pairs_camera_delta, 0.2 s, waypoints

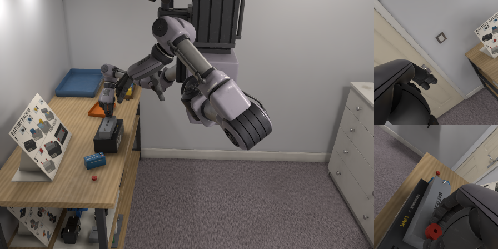R -423 -62 1986, -4 86 50, -11 50 -86, 22, tips 16 30 124, 22 68 126, 5 65 126, -12 43 56, -28 40 51. L -133 -82 1053, -4 87 50, 100 3 2, 96, tips 15 12 123, 26 -105 124, 5 -106 125, -16 -106 122, -40 -102 103. Base. Camera 1099, 4 -87 -50

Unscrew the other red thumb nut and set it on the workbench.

R: position x=+0 y=+0 z=-1 rotation rx=-1.3 ry=+24.5 rz=+14.1 grip=+11 thumb thumb_x=-1 thumb_y=-7 thumb_z=+0 index index_x=+1 index_y=+6 index_z=-1 middle middle_x=+0 middle_y=+7 middle_z=-1 ring ring_x=+0 ring_y=-1 ring_z=+3 little little_x=+0 little_y=-1 little_z=+3 | L: position x=+0 y=+0 z=+0 | base forward=+0 left=+0 turn_left=+0.0
